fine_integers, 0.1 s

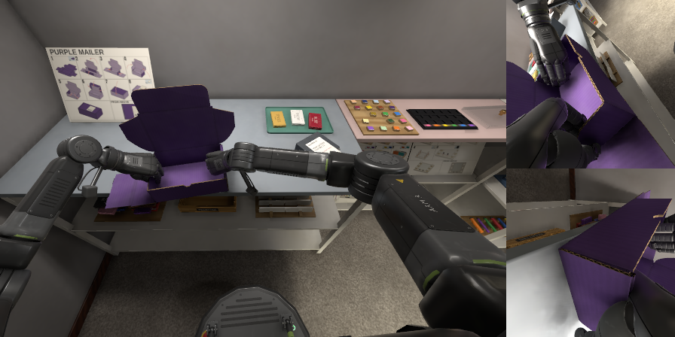R 575 60 806, 78 -10 -62, -11 95 -30, 35, tips 15 20 124, 21 70 125, 4 70 125, -13 71 122, -27 72 109. L 511 297 810, 24 8 -97, -13 99 5, 0, tips 16 -43 123, 21 -55 126, 5 -45 122, -13 -47 122, -27 -49 109. Base. Head -5 47. Camera 104 -5 1341, 63 -6 -77, -8 -100 1
57467,6022,80644,-2933,22395,-2820,3478,1484,2042,12427,2121,7041,12512,367,7000,12494,-1281,7123,12170,-2730,7239,10938,51096,29652,81020,-1836,28886,965,0,1588,-4259,12342,2123,-5491,12594,490,-4462,12213,-1256,-4673,12179,-2732,-4949,10920,0,0,0,-820,8133

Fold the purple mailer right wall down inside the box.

57735,5420,79249,-2913,21872,-2922,2970,1534,2696,12327,2122,6838,12512,371,6926,12490,-1281,6572,12170,-2730,6789,10938,51167,29686,80856,-1801,28906,1006,36,1760,-6521,11297,1942,-3446,11624,496,-4340,12152,-1255,-4663,12177,-2736,-5016,10917,2,6,3,-820,8133
